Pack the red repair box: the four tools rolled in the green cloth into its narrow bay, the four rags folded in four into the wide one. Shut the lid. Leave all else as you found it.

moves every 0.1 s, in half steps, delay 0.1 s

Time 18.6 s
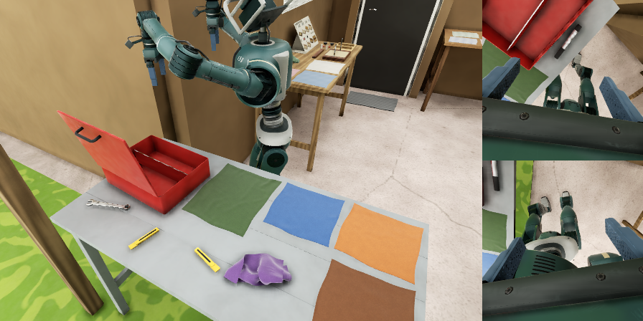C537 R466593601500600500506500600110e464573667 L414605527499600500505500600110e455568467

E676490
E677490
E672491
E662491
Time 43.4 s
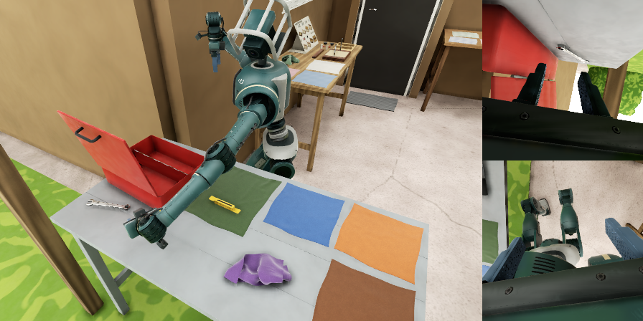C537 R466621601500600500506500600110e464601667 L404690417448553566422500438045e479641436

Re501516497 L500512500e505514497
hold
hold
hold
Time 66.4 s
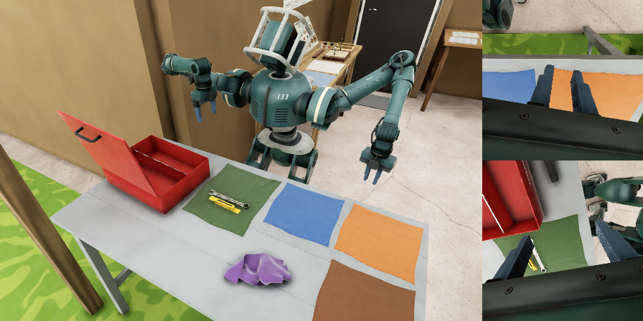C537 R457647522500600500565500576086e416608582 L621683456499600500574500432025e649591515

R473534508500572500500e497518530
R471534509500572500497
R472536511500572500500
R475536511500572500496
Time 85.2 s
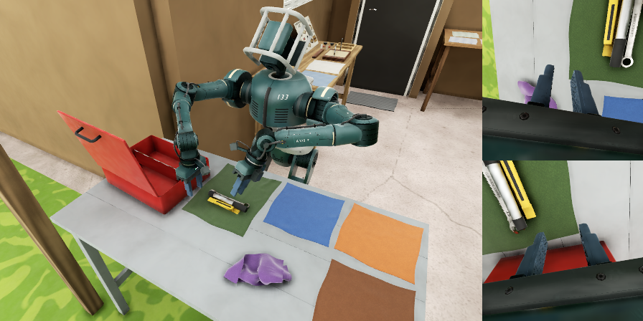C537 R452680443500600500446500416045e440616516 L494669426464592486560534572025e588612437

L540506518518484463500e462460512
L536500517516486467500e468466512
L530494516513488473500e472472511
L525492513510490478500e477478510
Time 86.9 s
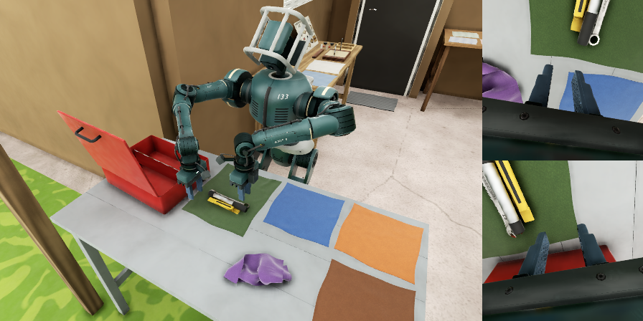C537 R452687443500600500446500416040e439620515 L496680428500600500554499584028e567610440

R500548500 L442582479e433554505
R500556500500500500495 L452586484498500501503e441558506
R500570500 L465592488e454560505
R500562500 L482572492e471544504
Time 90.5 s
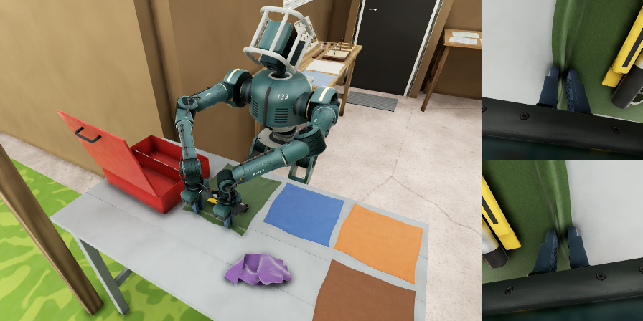C537 R452708444500600500446500416015e439631514 L484708424500600499554501584012e553626441

hold
hold
R500504500500500500496 L500502500502500499496
hold
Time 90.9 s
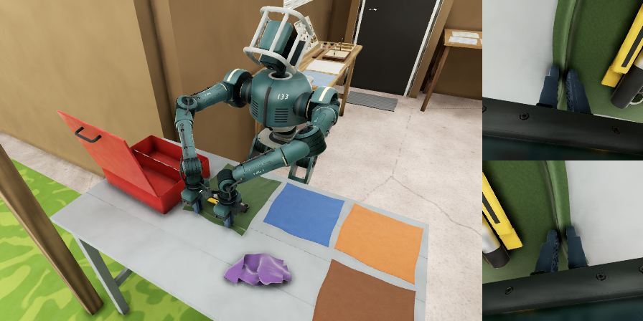C537 R453708444500600500446500416007e439630514 L485708424500600499554500584006e553626441

R497504500502500499497 L500504500501500502497
hold
L500502500500500500500
hold
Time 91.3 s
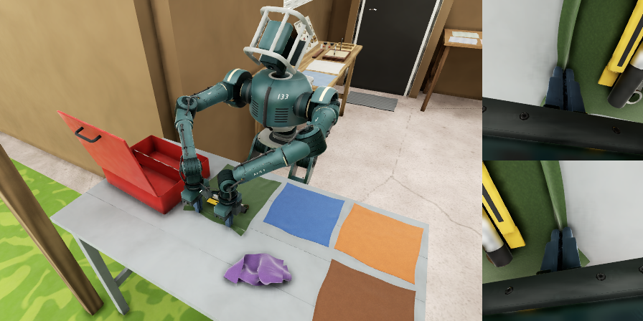C537 R452708444501600500446500416002e439631514 L485708425500600500554500584002e553626441

R500504500500500500497
hold
hold
R501492504495500504504e492480509 L503492503497500503500
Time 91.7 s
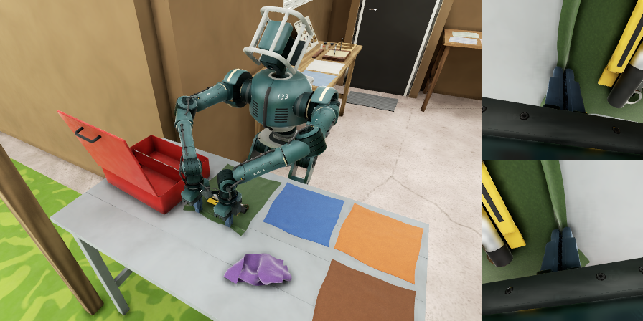C537 R453708444500600500446500416002e439631514 L485708425500600500554500584002e553626441

R502480509491500505500e486468512 L505480509493500504500
R504470510491500505500 L506470510490500506500
R505470512491500505500 L506470510490500506500
R506470510490500506500 L508472509490500506500
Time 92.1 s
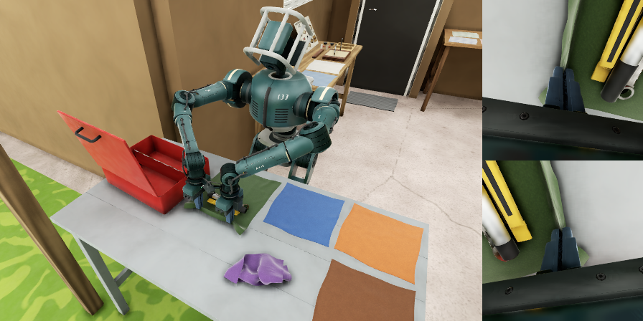C537 R454703446497600494447493416002e436624518 L486703427496600493553508584002e557620440

R508472512491500508500 L509474511490500506500e520462501
R509474513490500506500 L510474512490500506500
R509478516488500508500 L510476515490500506500
R509482519487500509500 L513482518488500508500
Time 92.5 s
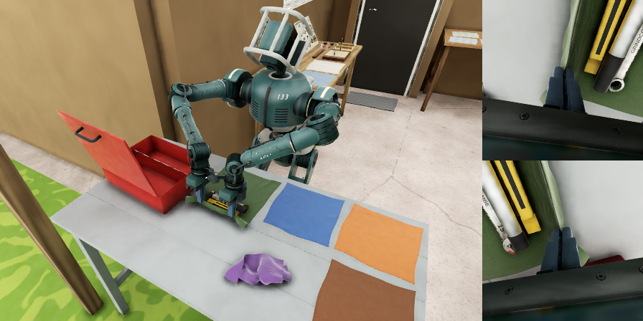C537 R456697449491599485447483417002e433618522 L488697429490598485553517583002e562613441

R511482519487500509500 L514484519487500509500
R513482521487500509500 L514482519485500507500
R511484522487500509500 L514484519487498506500
R511486522487500509500 L513486521485500507500
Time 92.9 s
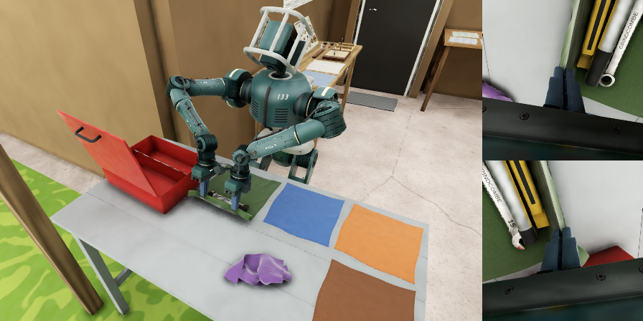C537 R458693453485596475449471419002e431612526 L490694434485596475551529581002e566607441

R511488522487500509500 L513488521487500509500e515484502
R513492521485500510500 L516492521485500510500e520498496
R514496522485502510500 L517498522484500509500e516500497
R513502524485502510500 L517502522484500509500
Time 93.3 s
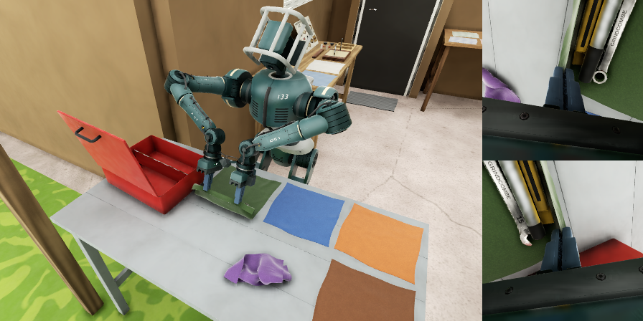C537 R461692458478591465451459423002e431608529 L493692438477591465549542577002e569605441

R511506522484500512500e506488500 L516506521482498510500
R511508522484500512500 L517508520482498510500
R513510524485500513500 L517510520484500509500
R511510525484500512500 L516510521484500509500
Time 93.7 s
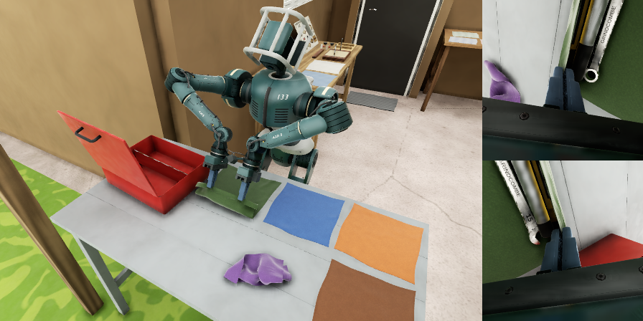C537 R464693462471584454455446429002e432607529 L496693443470584454545555571002e569605442

R510508521485502510500 L514508519485500507500
R506504513492502507500 L510506512490498504500
hold
R498502501
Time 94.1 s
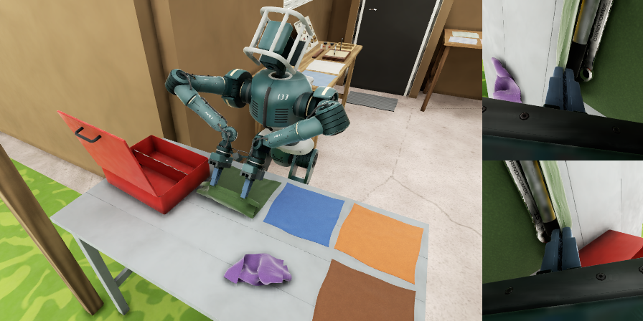C537 R466694465468579448457439433002e432608527 L498694446467579448542562567002e567606442

hold
hold
hold
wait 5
R501506507497500503500 L507506505497500500500
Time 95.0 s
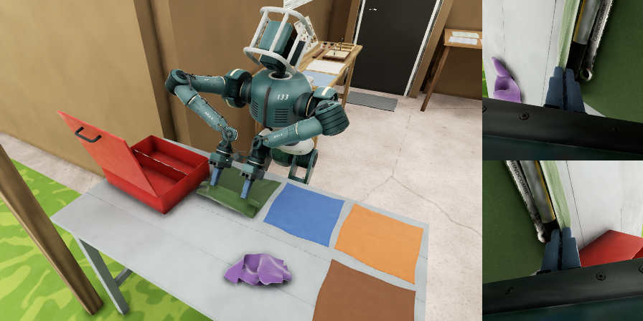C537 R466694465468579448457439433002e432608527 L498694446467579448542562567002e567606442

R505510515494500505500 L512510511494500502500
R507512518494500505500 L512512514493500504500
R507512518497502505500 L513512515491500502500
R507512518497502505500 L513514515493498501500
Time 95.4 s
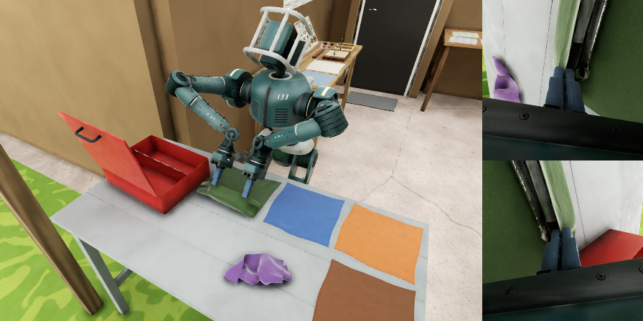C537 R468695468466576444459435436002e433610526 L500695449464576445540565564002e565608441

R507514518494500505500 L513514512494498502500
R507516515494500505500 L512516511494500502500
R506518513495502504500 L512518511494500500500
R505520515498502504500 L512520511494498500500
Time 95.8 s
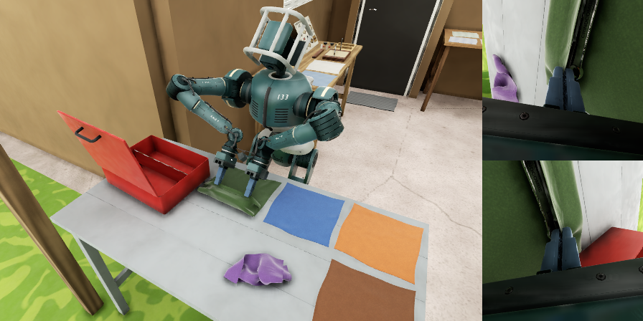C537 R470698471464572441461431439002e434613523 L502698452462572442538569561002e562612441

R505518515498500504500 L511520509496498501500
R502512509e509506489 L507514505
hold
hold
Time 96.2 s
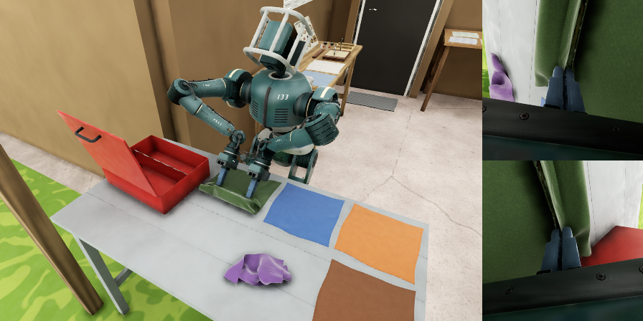C537 R471701473463571440462429440002e435615521 L503701454461570441537571560002e560615441

hold
hold
R497500500501502502510 L504502499500500497509
R498502501501502502509
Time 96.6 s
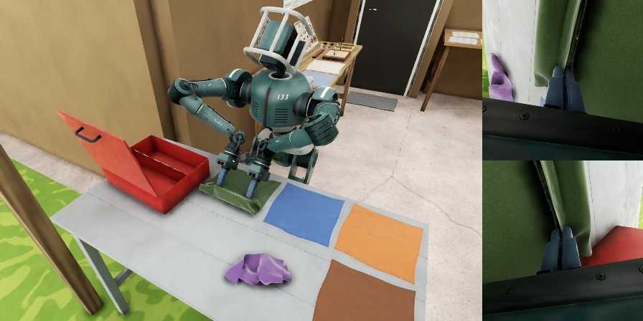C537 R471701473463571440462430440002e435615521 L503701454461570441537571560003e560615441

L503500500499500498500e503508497
L500500500
R500500500500500500511 L500502500500500500511
hold
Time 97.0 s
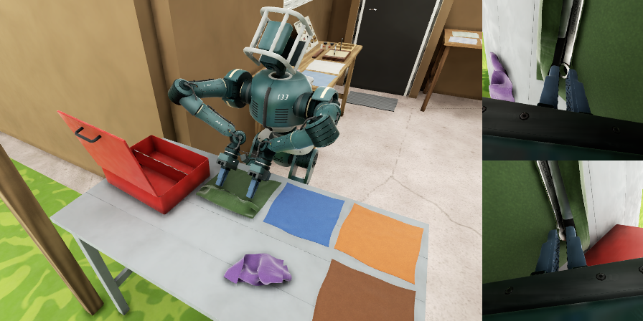C537 R471701473462571440462430440013e435615521 L503701454462570440538571559016e560616440

R500500503 L501500502
hold
R503494503502500499509 L501494504502500499509
R506480510506500498500 L506480510506500495500
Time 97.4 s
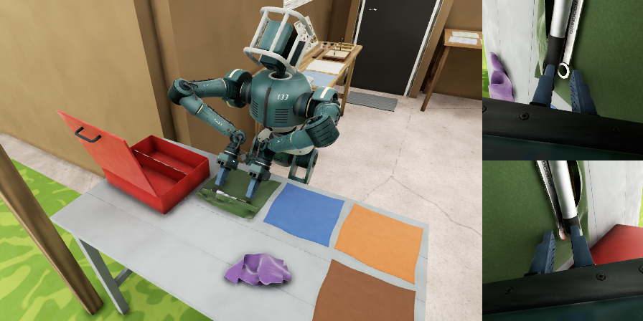C537 R471701474462571440462430440027e435615521 L504701454462571440538571560027e560615440

R507468515512500492512 L509468513512500492512
R508466512518500490500 L508464512516500488500
R503472503522500486512 L501470504522500486512
R495478491527500482500 L495478491525500483500
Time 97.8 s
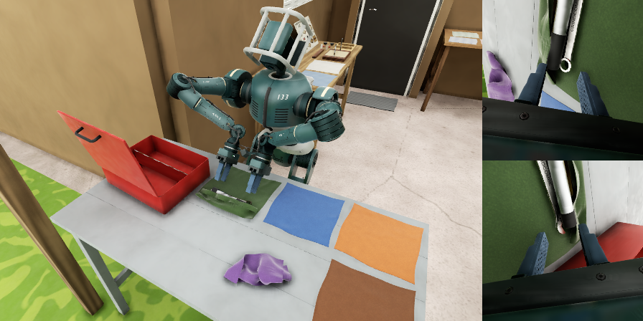C537 R473695476467579448458438433047e433608527 L505695457467579448542562566047e567608441

R490484485530500482509 L490484485528500484509
R489486481530500482500e493482519 L487486482530500482500
R489488481528500481508e495490512 L486486481530500482508
R489488481528500481500 L487488482530500482500
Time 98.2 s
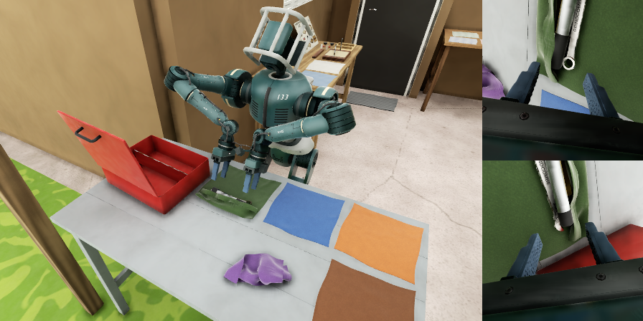C537 R471691473478591466451460423065e430604532 L503691453478591465549541577065e573605441

R489488481530500482508 L487488482530500482508
R490486482530500482500 L487486482530500482500
R490486482528500481509 L488486484530500482509e489510499
R488486484528500481500 L488486484528502481500
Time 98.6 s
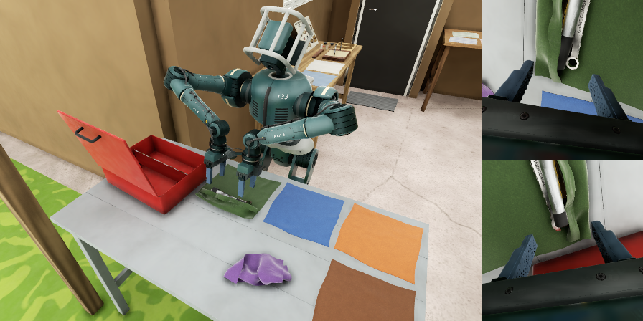C537 R468688469491599487447484417081e430607531 L500688449491599486552516584081e572607440

R491488487524500485500 L491486487524502485500
R496494493512500492500 L496494493
hold
hold
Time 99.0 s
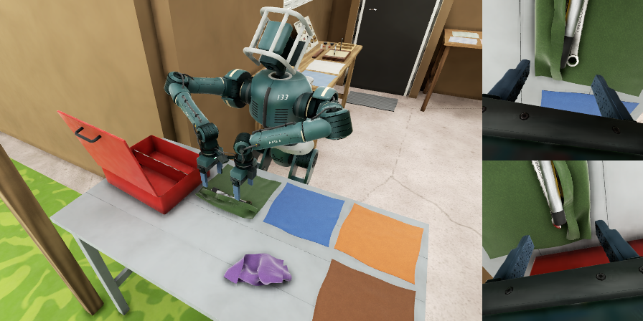C537 R467686466500600500446500416085e430610528 L499686447500600500554500584085e570609440

R500500500 L500500500500500500500
L500500500
hold
hold
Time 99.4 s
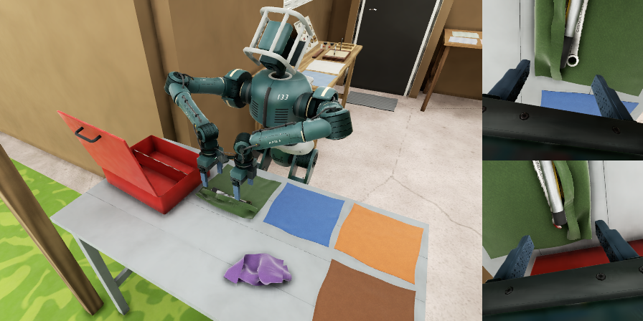C537 R467686466500600500446500416085e430610528 L499686447500600500554500584085e570609440

R518508530500498500495e498490507 L519508528500500500495
R537516558e493484517 L536516556
R543518571500500500500e493488517 L545518570500500500495
R543518571500502500495e493490517 L545518570500500500495
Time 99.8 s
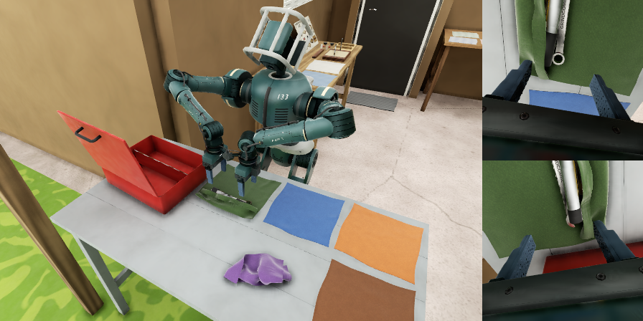C537 R473689476500600500447500415080e429608531 L505689457500600500554501584080e573607440

R543518571e495492512 L543520568
R543518568502500499495e498494507 L543518568502500499495
R545520570e501494502 L543518568
R543520571500500500495 L545520570500500500495
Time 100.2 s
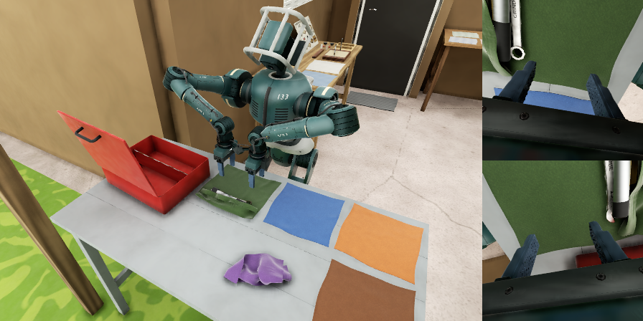C537 R482693491501600500446500416070e429606533 L514693471500600500554500584070e575606440

R543518571 L546520568
R541518565500500500495 L542518564502500499495
R524512540 L526510539
R509504513503500500495 L509504513502500499495
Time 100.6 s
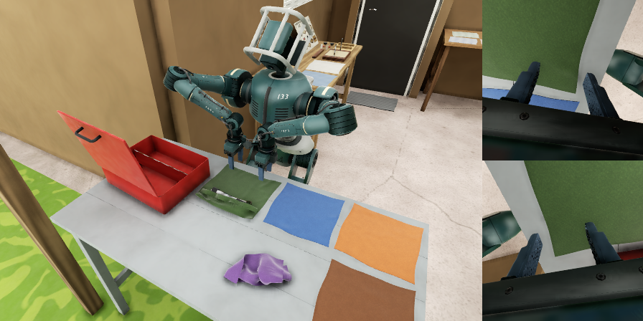C537 R490696504500600499446499416060e430606531 L522696484500600500554500584060e572606440

hold
R500500497500500500495 L499500498500500500495
R500500500
R500500500500500500495 L498500501500500500495
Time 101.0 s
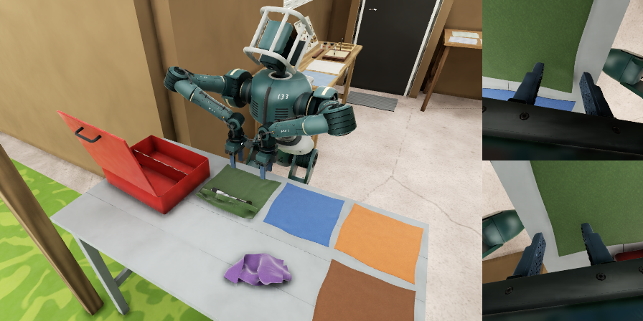C537 R490696504500600500446500416050e430606531 L522696484500600500554500584050e572606440

hold
R500500500500500500481 L500500500500500500481
R501506502 L500506500
R501516502500500500488 L501516502500500500488
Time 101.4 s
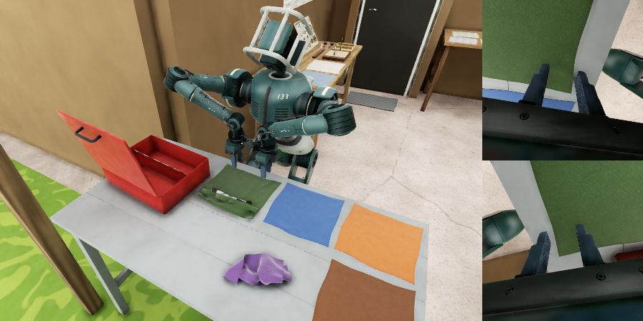C537 R491697504500600500446500416028e430606531 L522697484500600500554500584028e572606440

R501524502 L503524503e486506502
R501524502e505508490 L503524503e484506500
R501524504e502508490 L504524505
R503524503e504512489 L504524505
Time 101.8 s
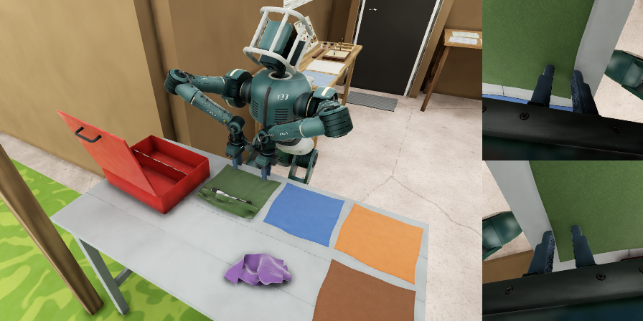C537 R491702505500600500446500416025e431608528 L523702485500600500554500584025e569608440

R503524503e504512489 L503524503
R501520502 L500520503
R498516501 L501516502
R500512500 L500512500
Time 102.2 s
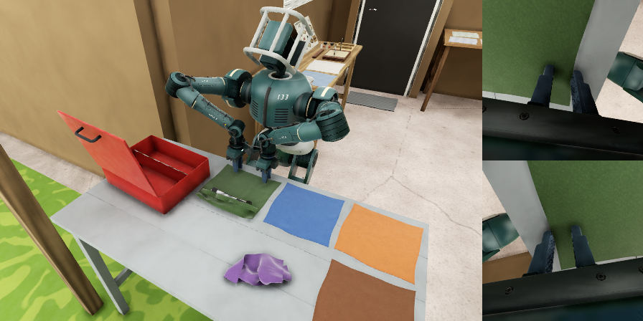C537 R491706505500600500446500416025e432611526 L523706485500600500554500584025e567611440

R500510500 L500510500
R500510500 L500510500
R500508500
L500506500
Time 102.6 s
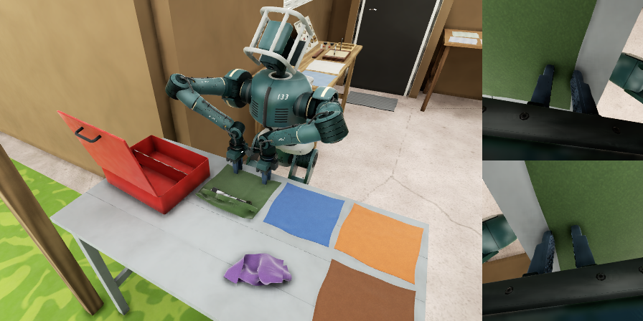C537 R491707505500600500446500416024e432612526 L523708485500600500554500584024e567612439

hold
hold
R500506500500500500495 L500506500500500500495
hold
hold
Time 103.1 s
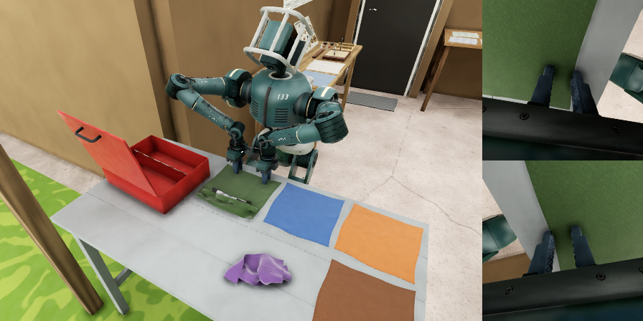C537 R491707505500600500446500416020e432612526 L523708485500600500554500584020e566612440

hold
R499506498500500500496 L500506500500500500496
hold
R499506498500500500496 L502506499500500500495
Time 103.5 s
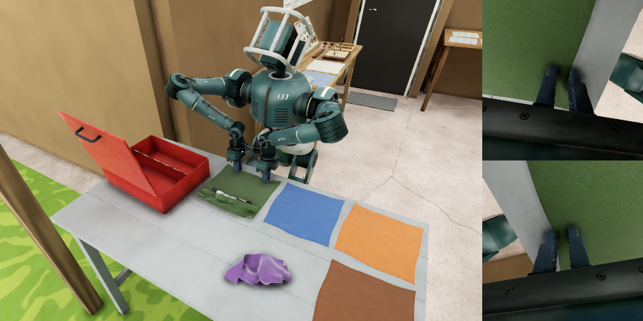C537 R491707505500600500447500416016e432612526 L523708486500600500554500584016e566612440

hold
R497506500500500500496 L500506497500500500496
hold
R497506500500500500497 L502506499500500500497
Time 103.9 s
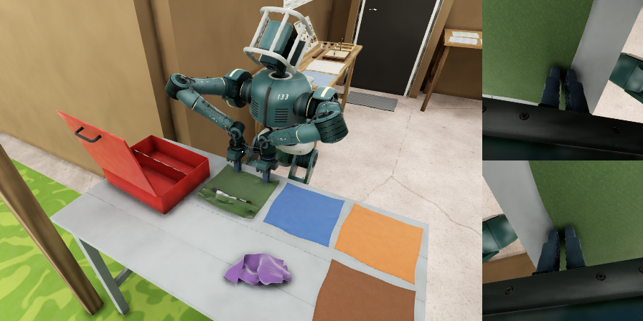C537 R491707505501600500447500415009e431612526 L523708486499600500554500584009e567612439

hold
R499506498501500502497
hold
L502506499500498497497
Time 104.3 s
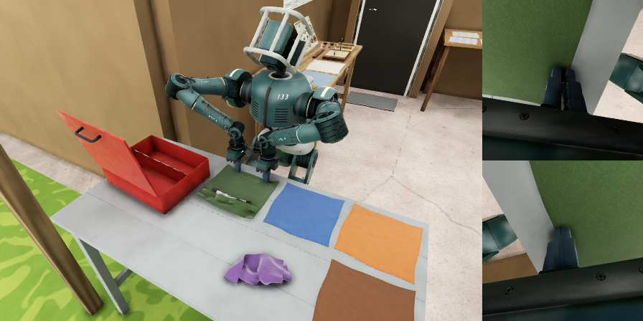C537 R491707505500600500447500415000e432612526 L523708486499600500554501584006e567612439

hold
L502506499500500500500
hold
hold
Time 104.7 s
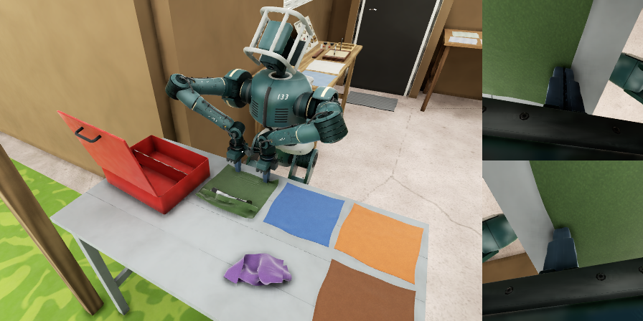C537 R491707505500600500447500415000e432612526 L523708486499600500554501584002e567612439

L502506499500500497504
R499504498
R499498498 L502506499500500500500
R497492497
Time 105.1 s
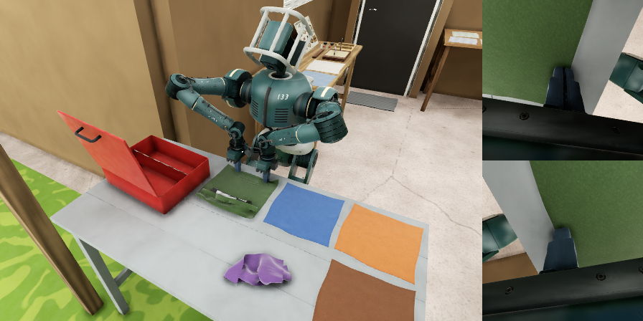C537 R491707505500600500447500415000e432612526 L523708486500600500554500584002e566612440

R497488497
R497488497500500500511
R497492497
R496498495500500500522
